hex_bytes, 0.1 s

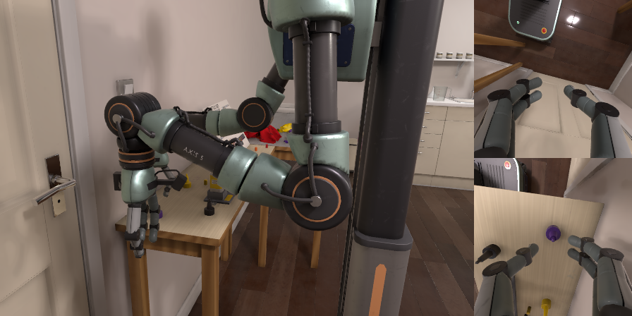R -251 426 1031, 0 100 0, -100 0 7, 45, tips 0 -31 145, 12 31 146, -12 31 147. L -166 330 564, 0 100 0, -3 0 -100, 34, tips 0 26 145, 12 -25 146, -12 -25 146. Base. Camera 513, 1 28 96, 100 -2 0

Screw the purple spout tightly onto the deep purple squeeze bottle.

7FA80084F800800800A41800800800800800800800800800800800800800800800BA4800800800800800800800800800800800800
